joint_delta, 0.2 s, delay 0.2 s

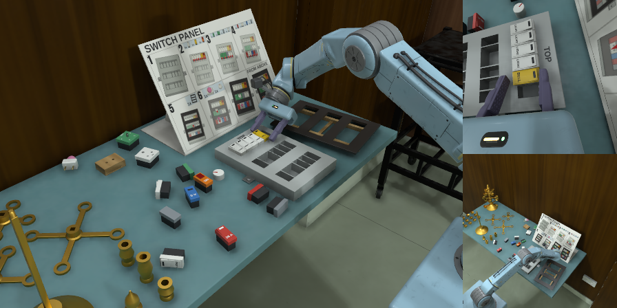R joints 11 64 -11 64 29 104 15, 694 -27 865, 0 82 -57, 100 0 0, 53. Torso joints 484. Camera 52 750 1475, 57 -60 -57, -73 -69 0

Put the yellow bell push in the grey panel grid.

R494485496502495502510500
